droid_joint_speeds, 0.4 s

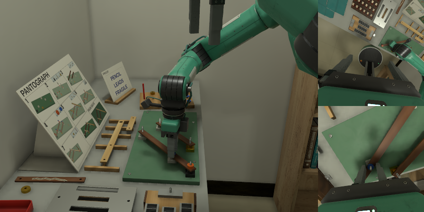R joints 44 34 -69 106 -127 93 -89, 498 -136 834, 0 -1 -100, -47 -88 0, 31. L joints 91 26 -65 108 100 -114 85, 493 74 1237, 0 0 -100, 0 -100 0, 110. Torso joints 718. Base. Camera 723 698 1361, -20 -90 -40, -98 21 0

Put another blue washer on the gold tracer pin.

[0.05, 0.11, 0.05, 0.16, 0.11, 0.09, 0.02, 0.72, 0.00, 0.00, 0.00, 0.00, 0.00, 0.00, 0.00, 0.00, 0.000, 0.000, 0.000, 0.000]
